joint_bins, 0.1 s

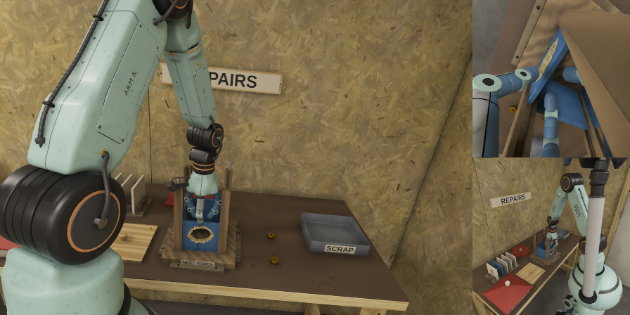R joints 22 22 126 6 24 -27, 343 -144 142, 0 0 -100, 100 0 0, 33, tips 0 -25 146, 21 13 146, -21 12 146. Torso joints 280. Base. Camera -339 -224 610, 93 -1 -37, 3 -100 9

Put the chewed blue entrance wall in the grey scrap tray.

128 131 128 129 126 127 60 128 128 128 128 128 128 128 128 128 128 128 128 128
